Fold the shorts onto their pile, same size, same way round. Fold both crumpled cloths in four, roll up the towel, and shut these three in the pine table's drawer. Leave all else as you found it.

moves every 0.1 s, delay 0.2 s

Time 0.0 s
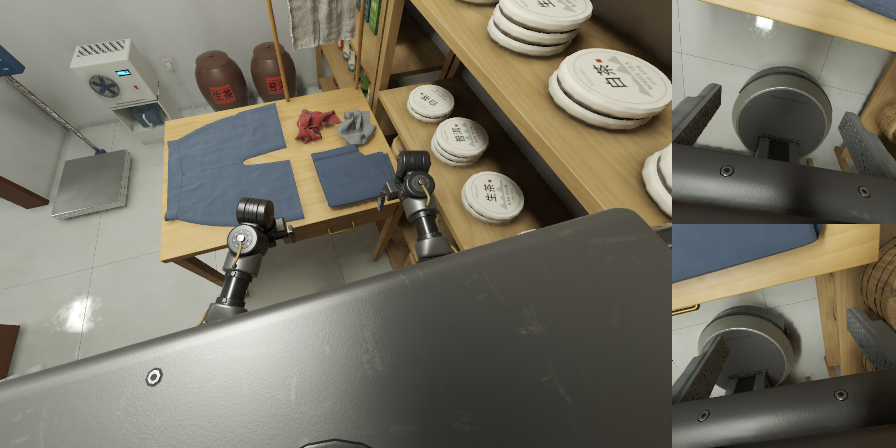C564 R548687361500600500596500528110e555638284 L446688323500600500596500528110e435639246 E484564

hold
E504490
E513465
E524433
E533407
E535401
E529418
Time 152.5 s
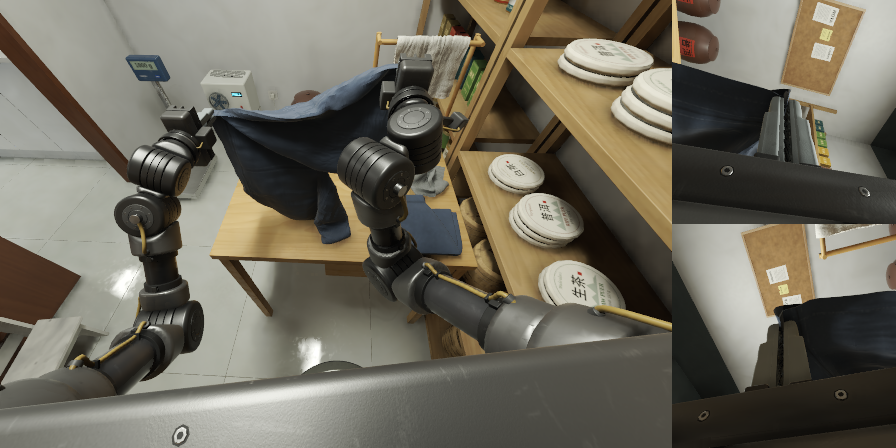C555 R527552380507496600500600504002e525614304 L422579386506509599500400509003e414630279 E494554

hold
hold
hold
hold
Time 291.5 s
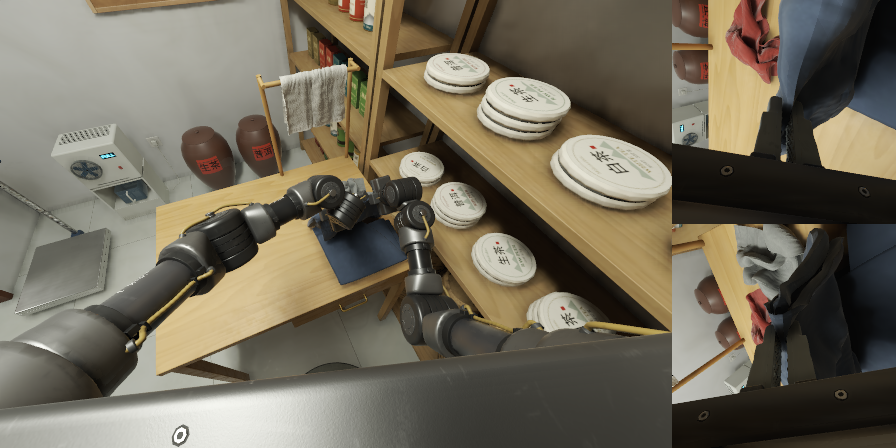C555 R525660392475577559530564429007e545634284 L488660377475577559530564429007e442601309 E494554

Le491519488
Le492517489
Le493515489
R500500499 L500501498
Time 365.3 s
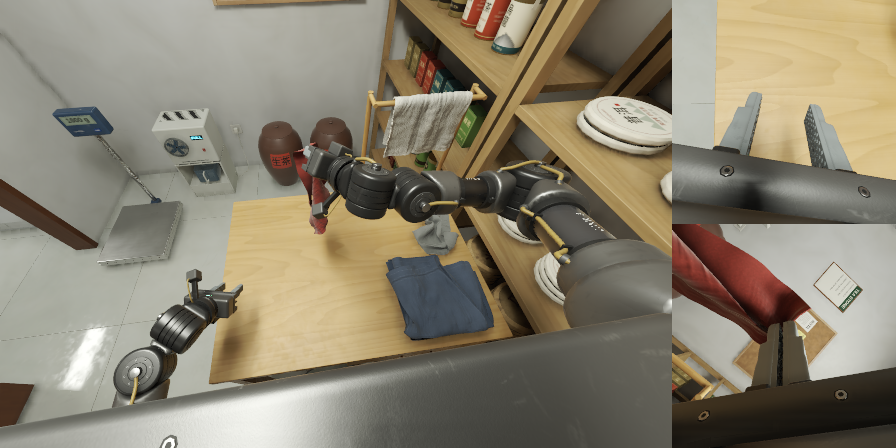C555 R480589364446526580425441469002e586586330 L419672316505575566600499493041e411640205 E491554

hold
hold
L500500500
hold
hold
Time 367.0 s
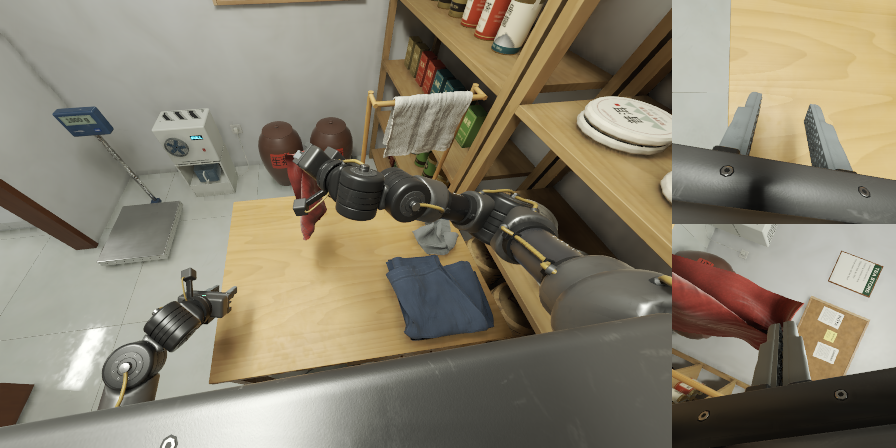C555 R473592362444529577447415494002e577602324 L416672315504577564600500494041e408640206 E491554

R490503496488504515500e486517489
R490505495488504514500e487516489
R490505495488504514500e487516489
R491505495488504515500e488515489
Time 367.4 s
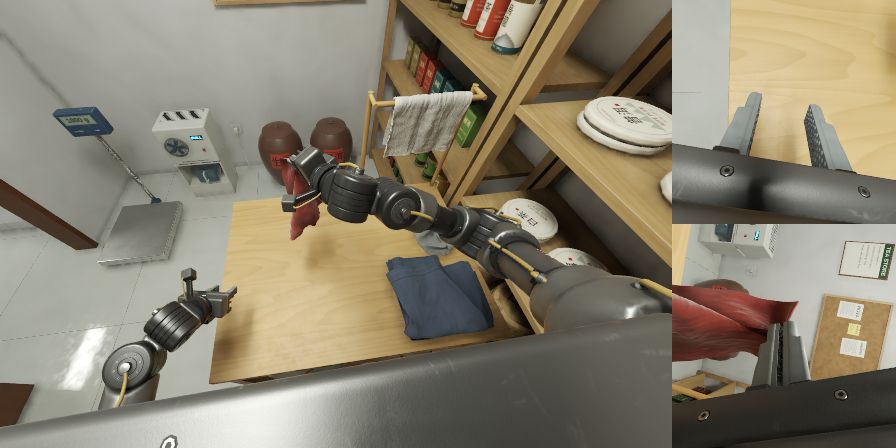C555 R470593361442530576462408509002e573608320 L416672315504577564600500494041e408640206 E491554

R490506495488504515500e489515489
R490507495488504515500e489514489
R490506495488504514500e489513488
R490506495488504514500e489513487
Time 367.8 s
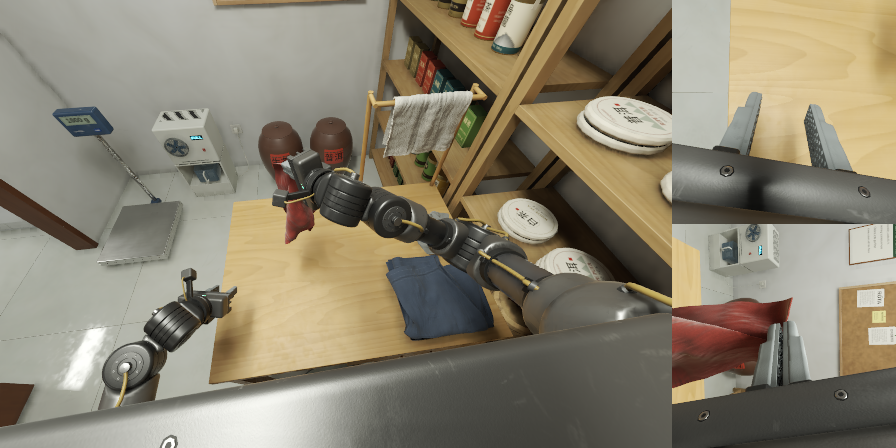C555 R466596359440531574481405525002e568614316 L416672315504577564600500494041e408640206 E491554

R490506495488504515500e489513487
R490507495488504515500e489513487
R490507495488503515500e489513486
R490506495488503514500e488513485
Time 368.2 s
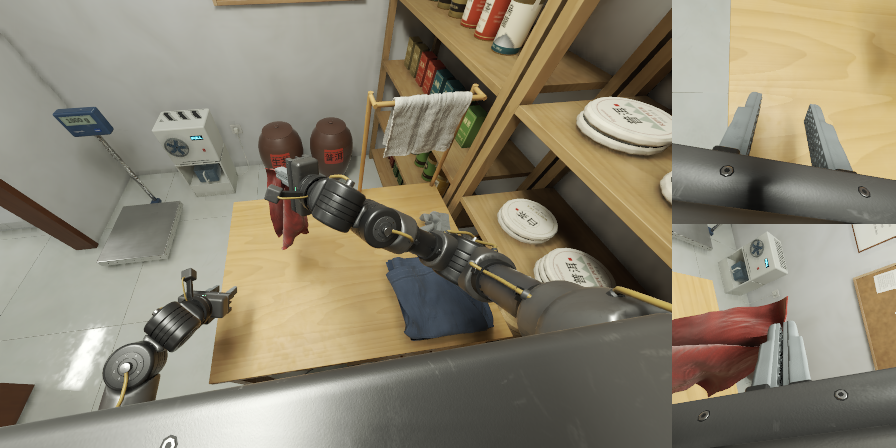C555 R462599357438531572503409542002e563621310 L416672315504577564600500494041e408640206 E491554

R490507495488504514500
R490507495487505513500
R489509494486505512500
R488508494486505512500
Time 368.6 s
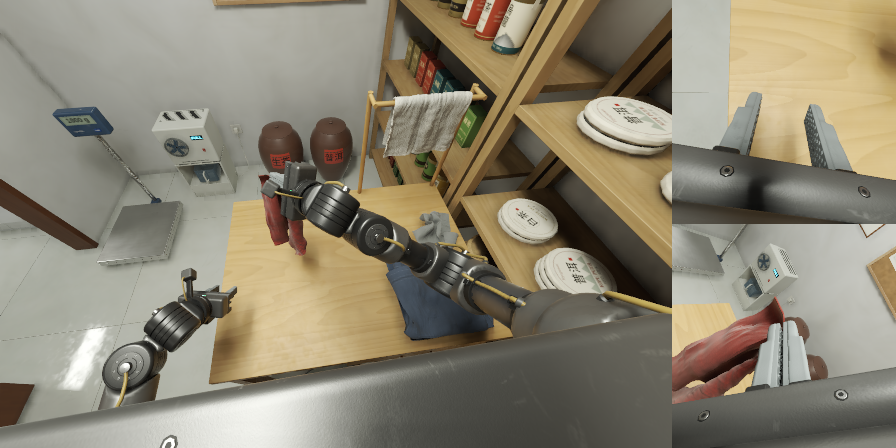C555 R458601355436531570522420556002e558625304 L416672315504577564600500494041e408640206 E491554

R487509494485505512500
R487509494485505511500
R486509493485505511500
R486510492485505511500
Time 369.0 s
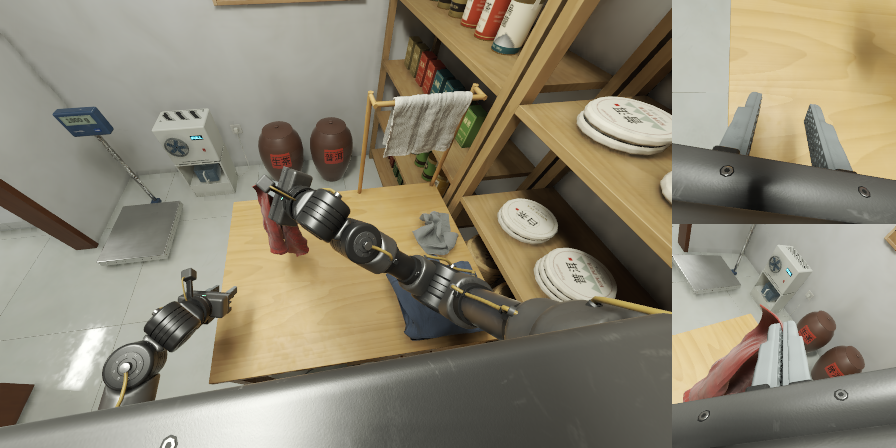C555 R453605353435535568537436568002e550630297 L416672315504577564600500494041e408640206 E491554

R486511492485506512500
R487511493486506512500
R487512493486506511500
R488511493486505511500
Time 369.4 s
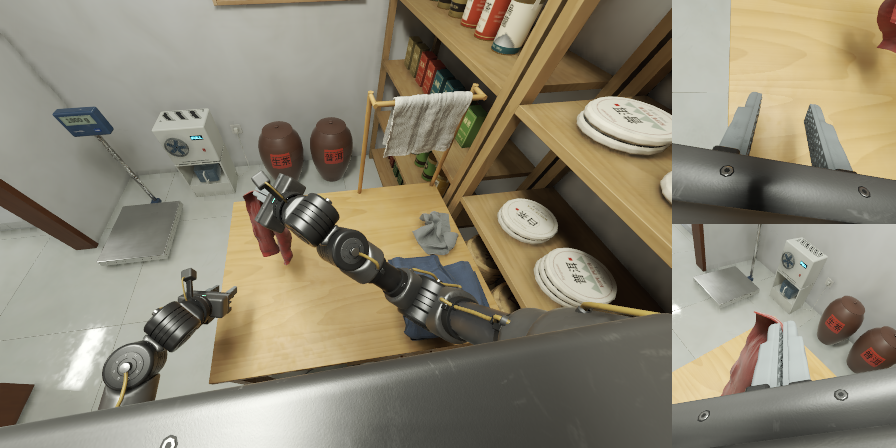C555 R448608350434538565548454575002e544632292 L416672315504577564600500494041e408640206 E491554

R489512492485505511500e483507478
R489513492485505512500e489505482
R490514492485505512500e495503488
R492515493485505512500e499503491
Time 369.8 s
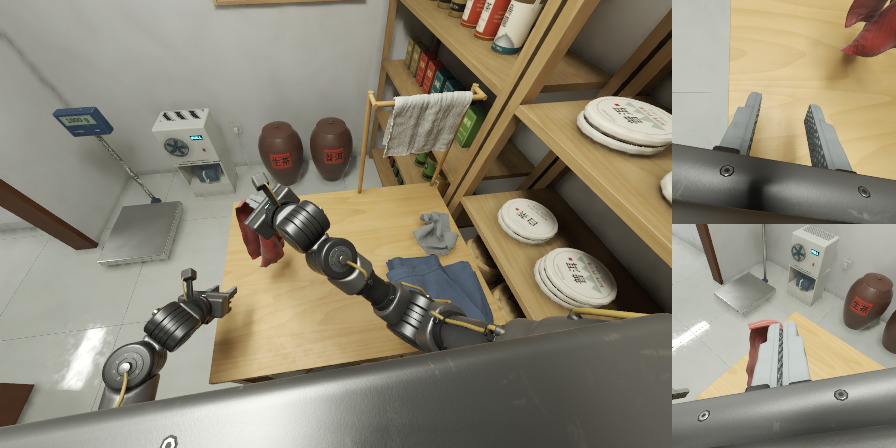C555 R444613347433540563559477578002e538634284 L416672315504577564600500494041e408640206 E491554

R494516493485505512500e500504491
R496516493485505511500e501505490
R498518493486505509500e504503494
R502519494488505504500e505503496
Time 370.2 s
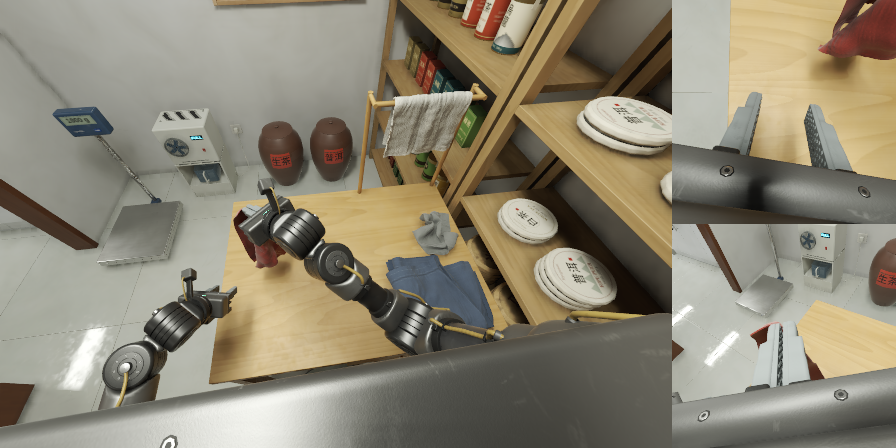C555 R441619344431542559566504575002e537636279 L416672315504577564600500494041e408640206 E491554

R508523495490505500500
R515528495490506497500
R521533495490506496500
R526535496490506495500
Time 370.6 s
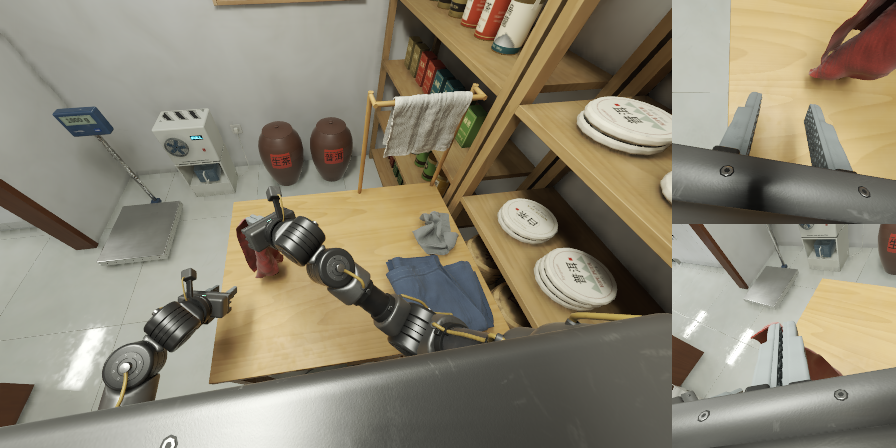C555 R442626342433547557570516569002e538637278 L416672315504577564600500494041e408640206 E491554

R531537497491506495500
R533538497491506495500
R535539496491506495500
R535537497490505495500
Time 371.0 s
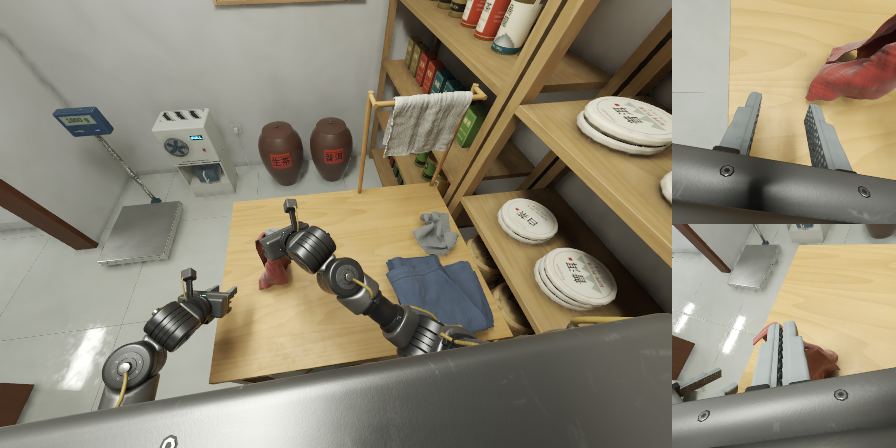C555 R452640341441558555577520561002e543640273 L416672315504577564600500494041e408640206 E491554

R534536497490506495500
R532534497491506495500
R531533497492506494500
R531532497493506494500
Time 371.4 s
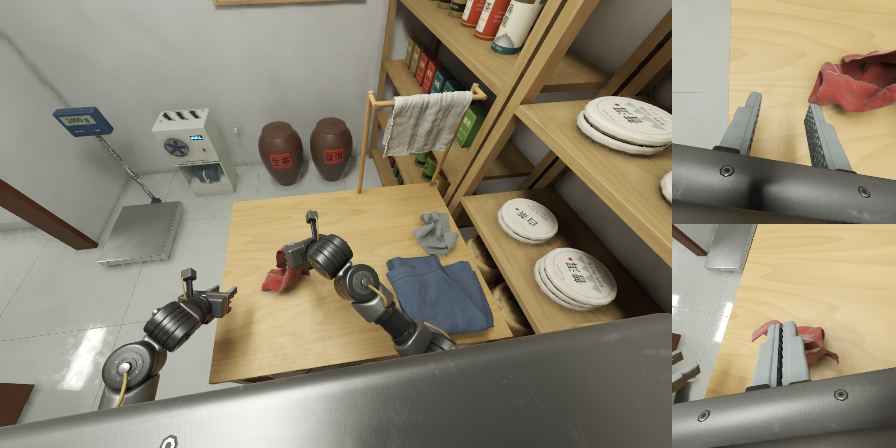C555 R465654340448569551582522553002e548643264 L416672315504577564600500494041e408640206 E491554

R531530497493506495500
R532530497493507495500
R532529498493507495500
R533528498494506495500
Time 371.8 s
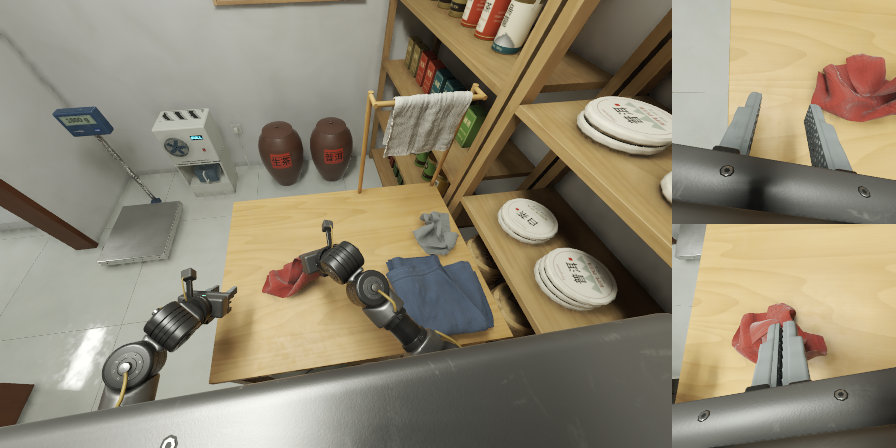C555 R477666338457577548587521544002e553644260 L416672315504577564600500494041e408640206 E491554

R534528498494506495500
R534527498493506495500
R534527498493507495500
R534527498493506495500
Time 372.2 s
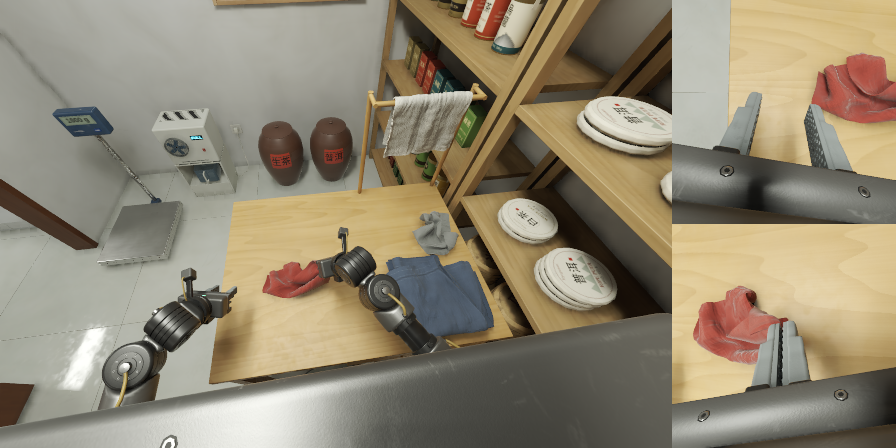C555 R489677338466583545592518535002e557645255 L416672315504577564600500494041e408640206 E491554

R532524498494506495500
R528520498495505496500
R523516498496504496500
R517512499497503497500
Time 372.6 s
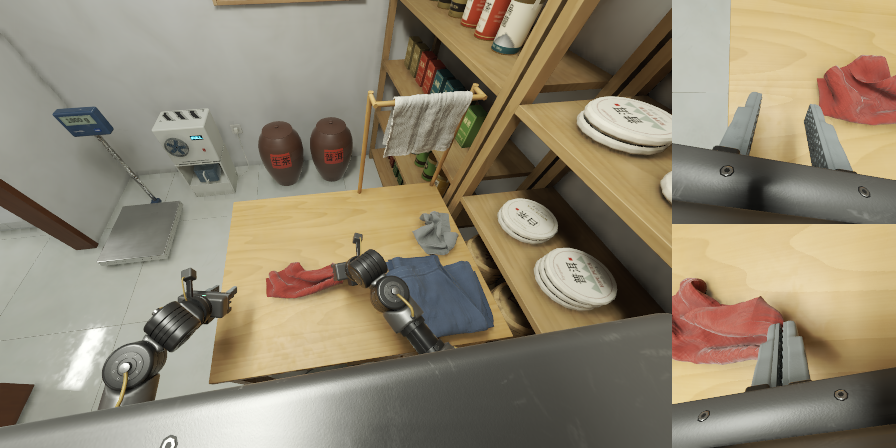C555 R502686337475588540595515527002e559645252 L416672315504577564600500494041e408640206 E491554

R510506500
R504502500
hold
hold
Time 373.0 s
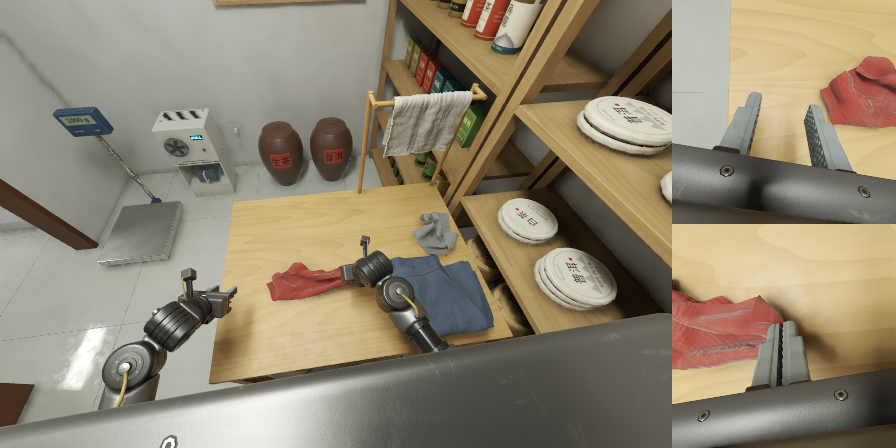C555 R507690337479590537596513523002e561645251 L416672315504577564600500494041e408640206 E491554

R500500500
hold
hold
hold
R500501501
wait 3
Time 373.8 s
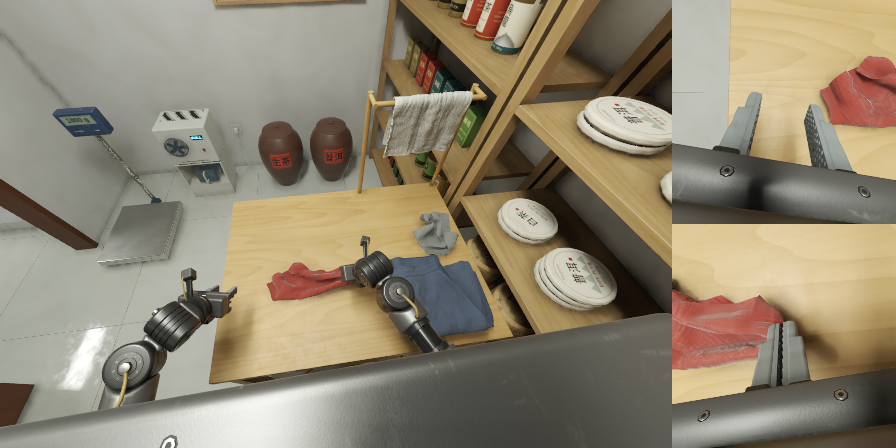C555 R507691337479590537596513523002e561645251 L416672315504577564600500494041e408640206 E491554

L502501502499502500500
L504501504499504501500
L507502507498507502500
L510503509498510503500
L514503513497514504500
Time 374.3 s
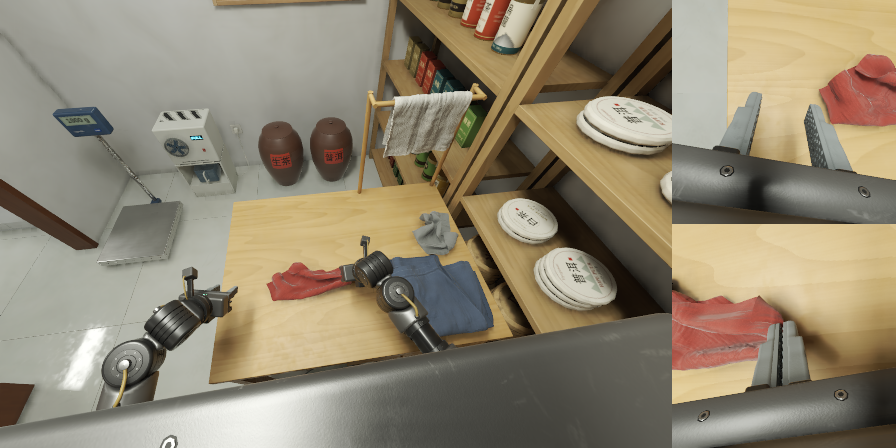C555 R507691337479590537596513523002e561645251 L417672316505577564600500492041e406640208 E491554

L516504515497516505500
L517505516496518505500
L517506515496518505503
L517505516496518505500
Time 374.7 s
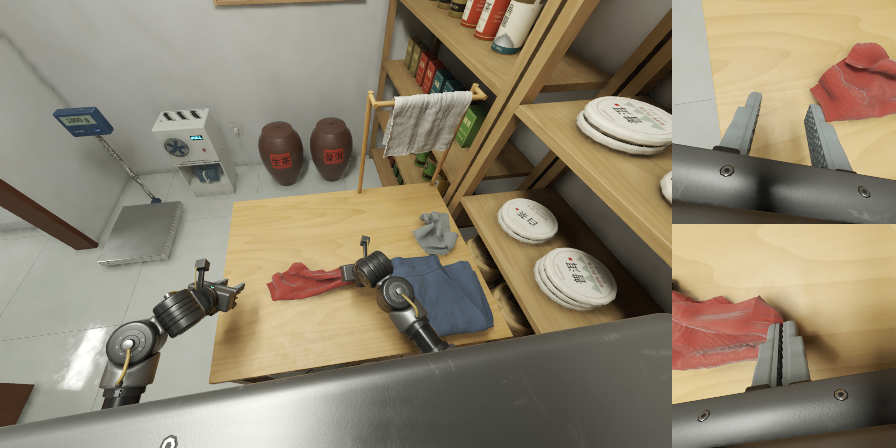C555 R507691337479590537596513523002e561645251 L422673320511579560597505475041e401640217 E491554

L517505515496517505500
L517504515496518505500
L517504515496518505500
L517504515497518505500e495491540
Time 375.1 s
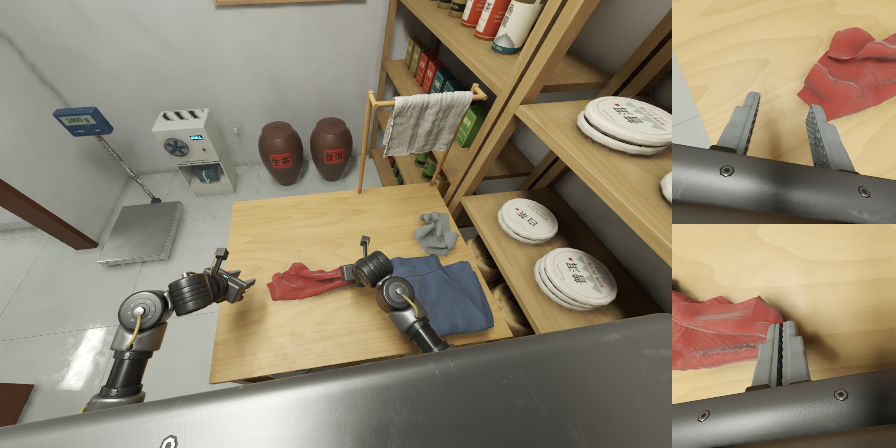C555 R507691337479590537596513523002e561645251 L428675326518583552588510454044e397639232 E491554

L517504515496518506500e491488541
L516504515496518506500e488484541
L516504515496518505503e489482543
L516505515496517505500e492482541
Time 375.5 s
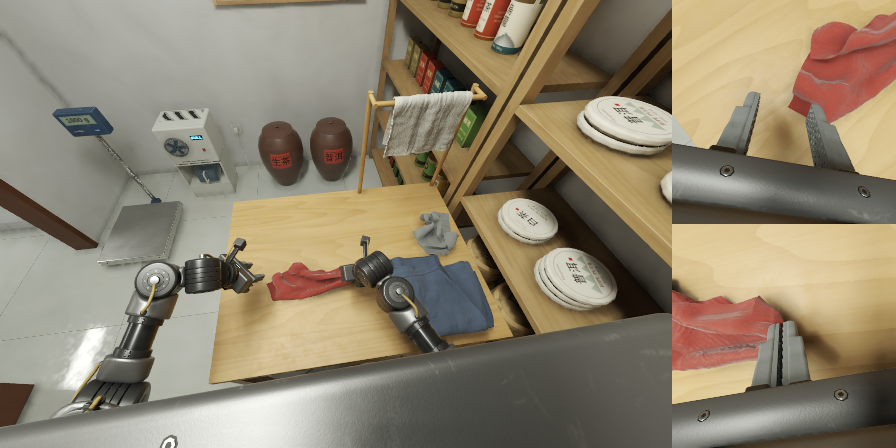C555 R507691337479590537596513523002e561645251 L434677332524587543574513434044e395636247 E491554

L516505515496517505500e496481541
L515504515496518505500e499479541
L516504515496518505500e501479540
L516504515497518505500e504478541
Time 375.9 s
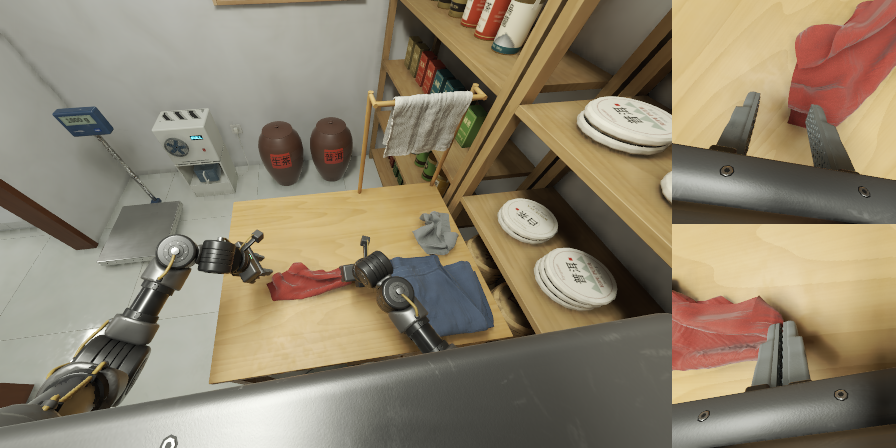C555 R507691337479590537596513523002e561645251 L441679338526591533556514418044e392629263 E491554

L516504515497517506500e507477540
L515504515496518506500e511476539
L515504515496518505500e515476538
L515504515496518505500e520478535
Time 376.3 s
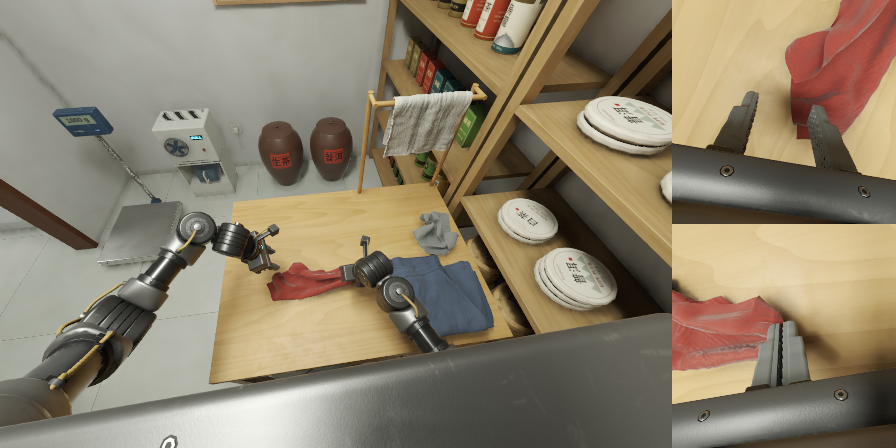C555 R508691337479590537596513523002e561645251 L446681344526594523534513407047e393620278 E491554

L515504515497517505503
L513503513497515505500
L510502510497513504500
L508501508498510503500
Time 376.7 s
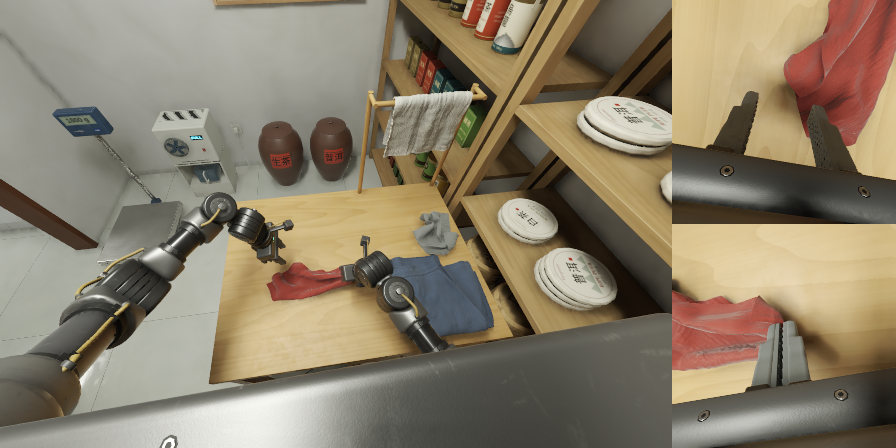C555 R507691337479590537596513523002e561645251 L453683350523597511508509401047e403611294 E491554

L505501506499507502500
L503501503
L501500501
hold
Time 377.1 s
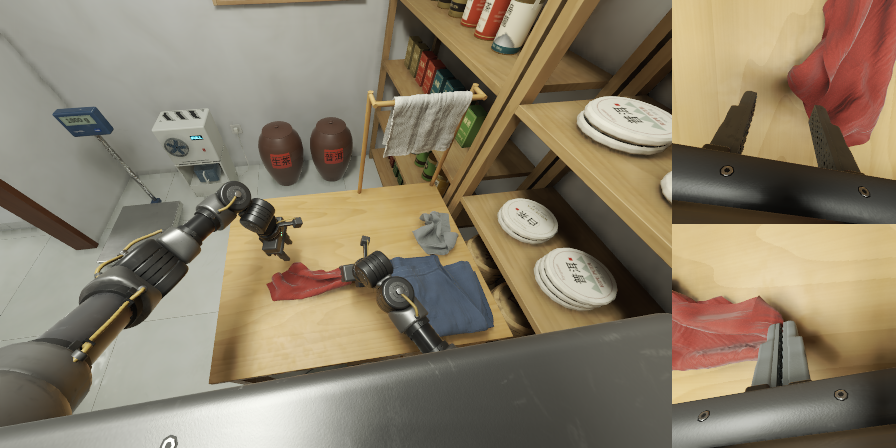C555 R507691337479590537596513523002e561645251 L455683353521598506496507400050e408607299 E491554

hold
L501502498501500500500
L501505496502500501496
L502509493504500501500
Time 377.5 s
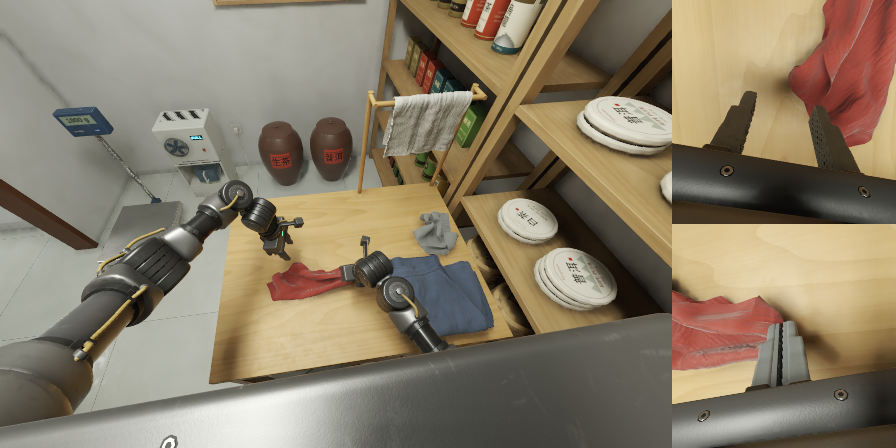C555 R507691337479590537596513523002e561645251 L455683353520598506495507400050e408607299 E491554

L503512491506501501493
L505516487509501501500
L505519485510501502496
L506521484511501502500
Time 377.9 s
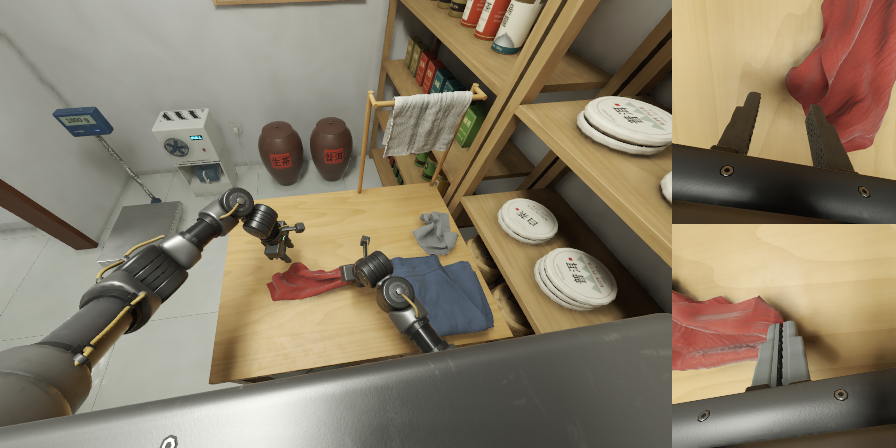C555 R507691337479590537596513523002e561645251 L456686351519598510495511401043e406611296 E491554

L505520484511501501500
L505517485510501501500
L504514487508501501497
L503510492506500501500
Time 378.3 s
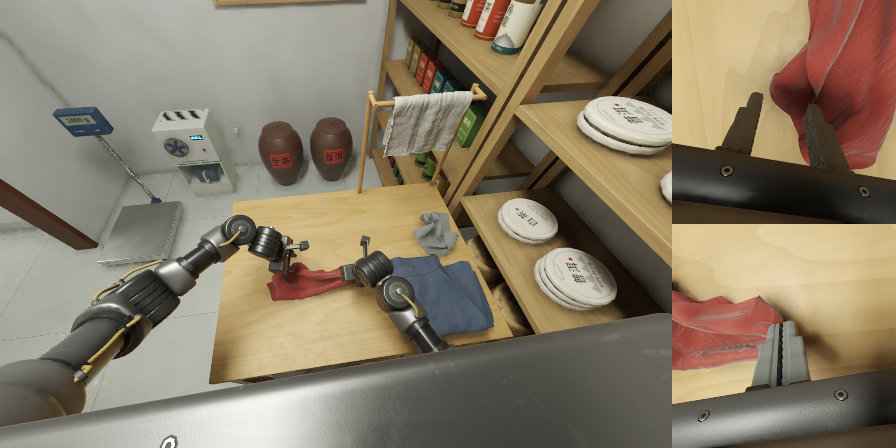C555 R507691337479590537596513523002e561645251 L458694345517596523493525403039e402618286 E491554

L502508494504500501500
hold
L501502499501500500500
hold
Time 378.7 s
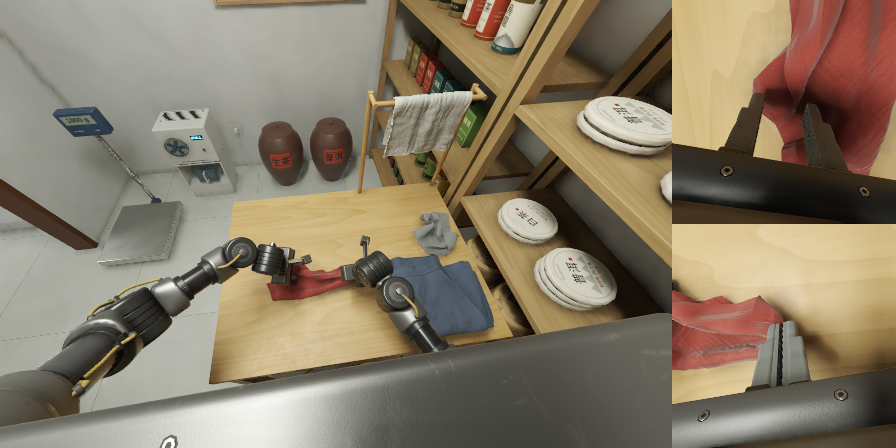C555 R507691337479590537596513523002e561645251 L460698341516594531492533406036e399622279 E491554

hold
hold
L500501500
L500503500
L500506501
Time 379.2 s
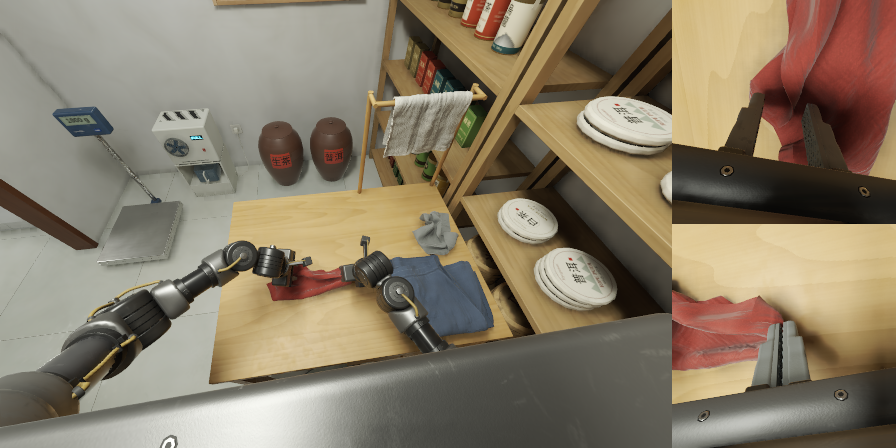C555 R507691337479590537596513523002e561645251 L460699341516593532492533406036e399623279 E491554

L500507501500500500496
L500507502
L500506502500500500480
L500505503
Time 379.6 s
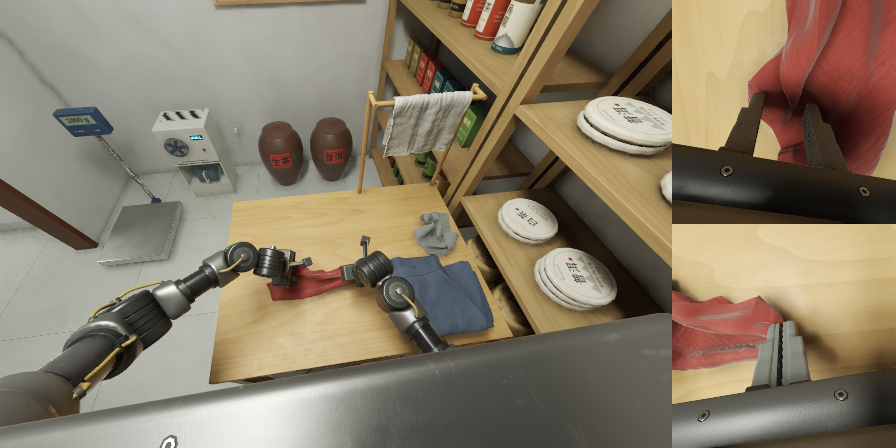C555 R507691337479590537596513523002e561645251 L460701342516593532492533406032e399623279 E491554

L499504505500500500491
L500503505
L500502504
hold
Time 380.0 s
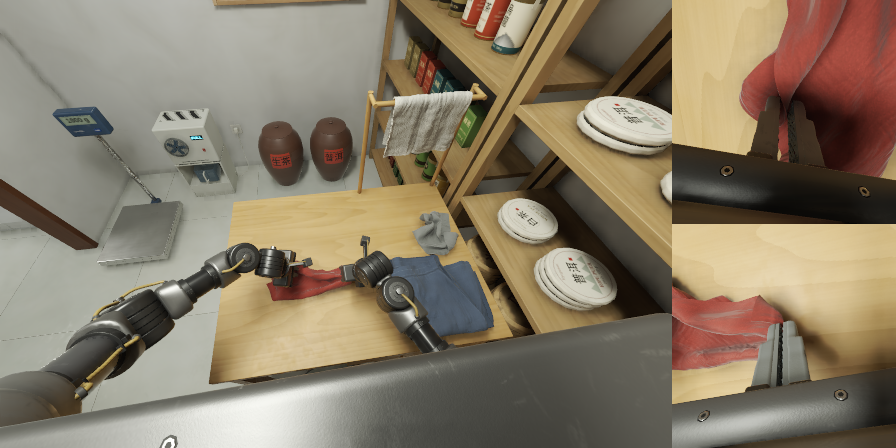C555 R507691337479590537596513523002e561645251 L460703343516593532492533406009e401623280 E491554

hold
hold
hold
L499500500500500500495
hold
